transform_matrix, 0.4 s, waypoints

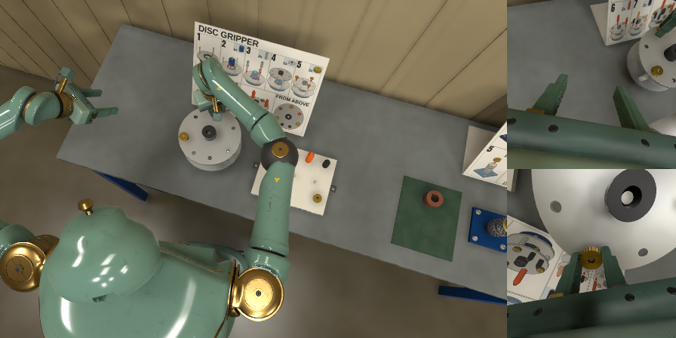R 575 -51 994, -1 -1 -100, -51 86 0, 28. L 505 251 1109, 50 -41 -76, -63 -78 -1, 66. Base. Camera 106 -219 2007, 28 3 -96, 13 -99 1
right matrix: -0.863 -0.505 -0.008 0.575 -0.505 0.863 -0.006 -0.051 0.010 -0.001 -1.000 0.994; gripper: 0.028
left matrix: 0.590 -0.631 0.504 0.505 -0.484 -0.776 -0.405 0.251 0.647 -0.005 -0.762 1.109; gripper: 0.066
base: 0.000 0.000 0.000

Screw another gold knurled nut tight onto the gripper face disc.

right matrix: -0.861 -0.508 -0.002 0.575 -0.508 0.861 -0.007 -0.050 0.005 -0.005 -1.000 0.993; gripper: 0.043
left matrix: 0.591 -0.629 0.505 0.506 -0.484 -0.777 -0.402 0.251 0.646 -0.007 -0.764 1.108
base: 0.000 0.001 0.000
